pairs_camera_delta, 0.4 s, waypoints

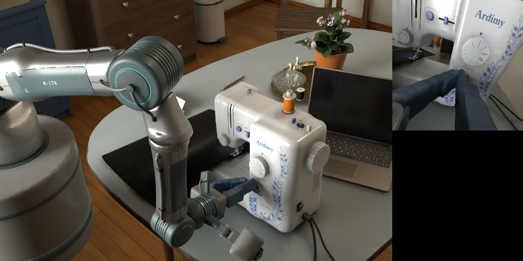R 133 136 1208, 74 -29 60, 67 38 -64, 0. Base. Camera 1683, -7 -82 -57

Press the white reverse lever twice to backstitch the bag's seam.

position x=+3 y=+7 z=+7 rotation rx=-0.4 ry=+0.3 rz=+0.6 grip=+1 | base forward=+0 left=+1 turn_left=+0.0
